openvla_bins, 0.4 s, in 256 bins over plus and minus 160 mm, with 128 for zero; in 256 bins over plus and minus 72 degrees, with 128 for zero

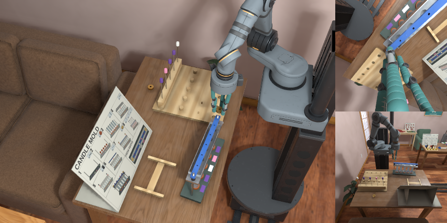R 211 -11 1618, 1 63 77, -41 71 -58, 28. Base. Camera 1498, -1 -62 -78

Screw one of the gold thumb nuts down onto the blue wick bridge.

130 137 134 128 127 128 37 128 128 128
